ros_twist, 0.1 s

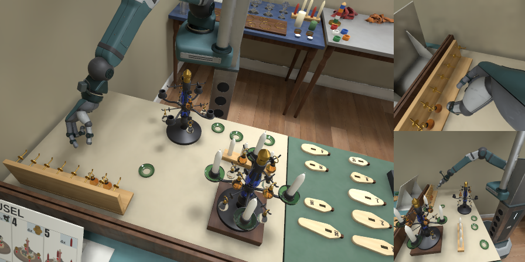R 331 717 158, -36 70 -62, 89 5 -45, 23, tips 15 20 124, 15 73 125, 6 43 74. Base. Camera -56 1170 785, 4 -68 -73, -99 -14 8

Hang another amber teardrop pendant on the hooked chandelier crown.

twist: {linear: {x: -0.078, y: 0.106, z: -0.152}, angular: {x: 0.01, y: 0.05, z: 0.18}}
gripper: {position: 0.023}
thumb: {thumb_x: 0.000, thumb_y: 0.000, thumb_z: 0.000}
index: {index_x: 0.000, index_y: 0.000, index_z: 0.000}
middle: {middle_x: 0.000, middle_y: 0.000, middle_z: 0.000}
cmd_vel: {linear: {x: 0.000, y: 0.000}, angular: {z: 0.00}}
